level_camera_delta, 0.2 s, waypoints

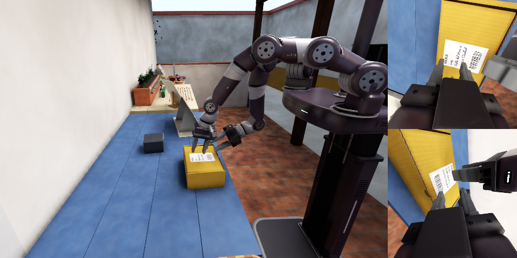R 91 430 822, -88 46 -11, -46 -89 -5, 40. L 16 432 782, -25 97 8, 96 23 12, 40. Base. Camera 1344, -1 39 92, 100 1 0

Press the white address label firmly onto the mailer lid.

R529473539500500502500 L538472469500500500504 B500500500
